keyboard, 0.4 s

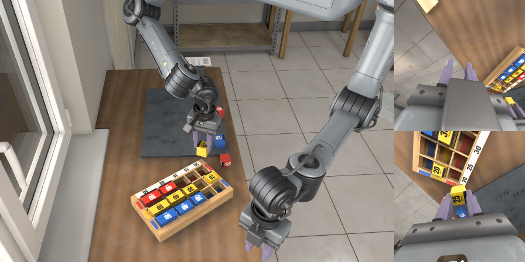R 32 817 858, 0 100 -1, -93 1 36, 33. L 149 742 439, 0 100 0, -78 0 63, 30. Base. Camera 946, 1 66 75, 100 -1 0

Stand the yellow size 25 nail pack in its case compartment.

R> a6 f9 s79 e27 x2
